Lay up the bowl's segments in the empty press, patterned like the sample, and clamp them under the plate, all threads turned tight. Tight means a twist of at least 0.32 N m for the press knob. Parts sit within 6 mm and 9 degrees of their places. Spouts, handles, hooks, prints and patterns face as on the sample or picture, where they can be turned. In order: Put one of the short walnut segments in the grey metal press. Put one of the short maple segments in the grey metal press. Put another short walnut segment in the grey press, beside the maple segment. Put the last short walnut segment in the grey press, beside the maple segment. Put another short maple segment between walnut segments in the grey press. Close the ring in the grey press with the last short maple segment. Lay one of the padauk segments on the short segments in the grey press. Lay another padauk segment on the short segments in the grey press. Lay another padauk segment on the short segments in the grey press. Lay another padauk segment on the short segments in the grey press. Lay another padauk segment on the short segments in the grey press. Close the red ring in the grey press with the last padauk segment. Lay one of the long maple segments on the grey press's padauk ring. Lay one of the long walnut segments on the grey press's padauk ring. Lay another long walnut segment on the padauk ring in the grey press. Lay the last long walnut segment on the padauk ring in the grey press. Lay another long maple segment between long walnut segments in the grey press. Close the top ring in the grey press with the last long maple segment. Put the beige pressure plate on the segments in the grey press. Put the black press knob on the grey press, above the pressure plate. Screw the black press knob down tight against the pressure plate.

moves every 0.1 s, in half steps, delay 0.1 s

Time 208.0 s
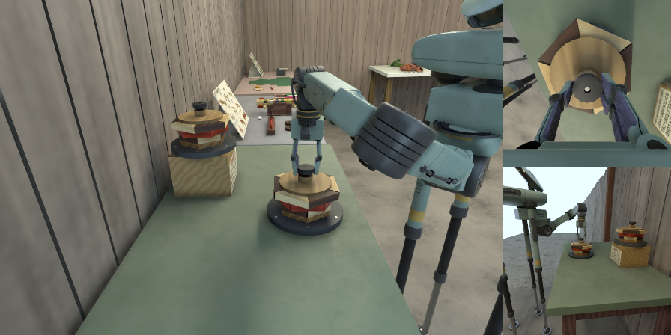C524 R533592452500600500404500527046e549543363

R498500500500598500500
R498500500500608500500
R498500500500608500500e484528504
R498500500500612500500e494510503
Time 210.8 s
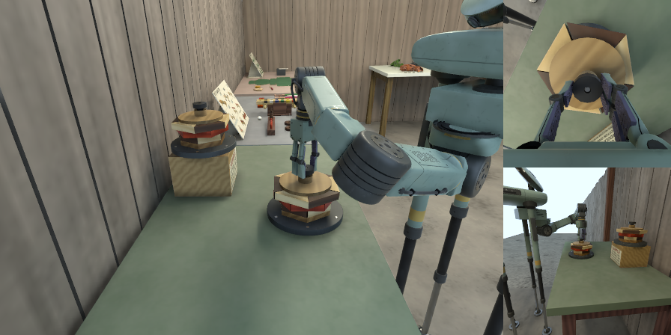C524 R533592452500600500409500458045e542555365

hold
R498500500500500500500
R498500500500500500500
R498500500500500500511
hold
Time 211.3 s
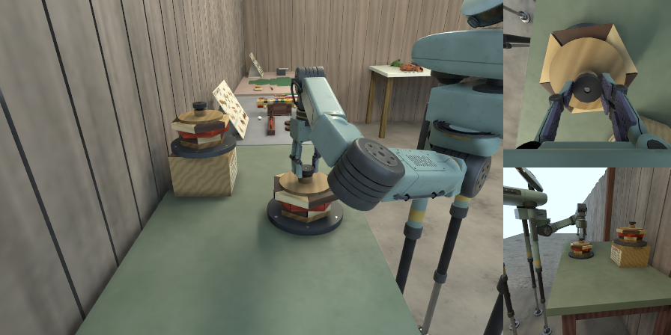C524 R533592452500600500405500468045e542556365

hold
hold
hold
hold
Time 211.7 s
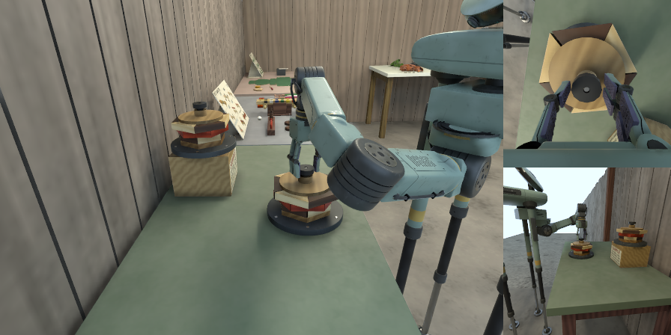C524 R533592452500600500405500468057e542556365

R500500500500476500500
R500500500500432500500
R500498500500402500500e527448489
R500498498502394500500
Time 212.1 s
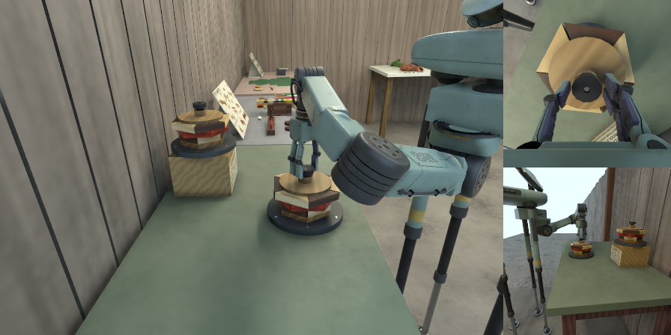C524 R533592452500600500427500431057e545550364

R500500500502392500500
R500502500500392500500e514476498
R500500500500390500500e504492500
R500500500500390500500e504494498
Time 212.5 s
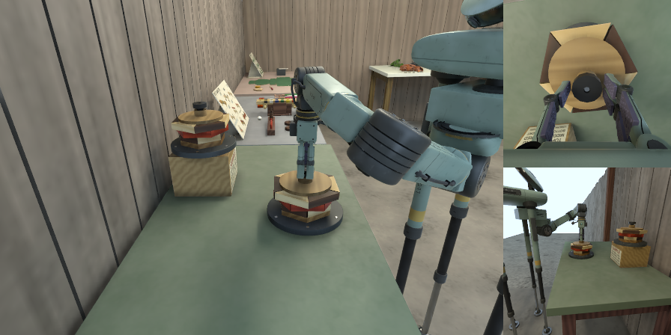C524 R533592452500600500500500400057e548543363

R500500500500390500500e500500500
R500500500502390500500e498508498
R500500500502392500500e500502498
R500500500500392498500e498502500
